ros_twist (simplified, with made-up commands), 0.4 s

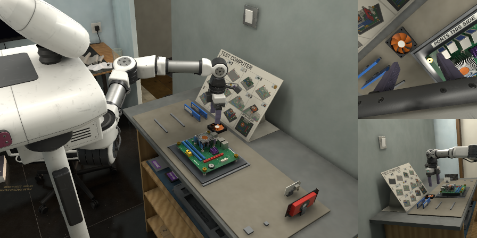R 778 120 111, 0 1 -100, -39 -92 0, 77. Base. Camera 84 -765 827, 42 72 -55, 86 -50 0

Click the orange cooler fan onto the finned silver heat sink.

twist: {linear: {x: 0.082, y: 0.059, z: -0.120}, angular: {x: -0.01, y: 0.00, z: 0.93}}
gripper: {position: 0.077}
cmd_vel: {linear: {x: 0.000, y: 0.000}, angular: {z: 0.000}}
